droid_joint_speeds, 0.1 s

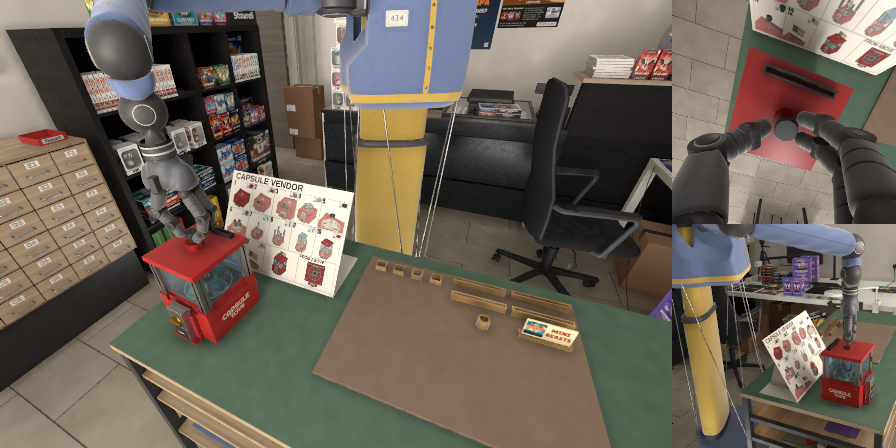R joints 95 69 -111 100 -73 0 40, 677 -568 265, -1 2 -100, 16 99 2, 31, tips 0 -28 176, 15 26 178, -15 26 178. Torso joints 938. Base. Camera 1244 -208 650, -84 -4 -55, -3 100 -2

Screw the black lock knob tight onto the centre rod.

[0.01, -0.01, -0.02, -0.02, 0.00, 0.03, -1.81, 0.80, 0.000, 0.000, 0.000, 0.000, 0.000, 0.000, 0.000, 0.000, 0.000, 0.001, 0.000, 0.000, 0.00]
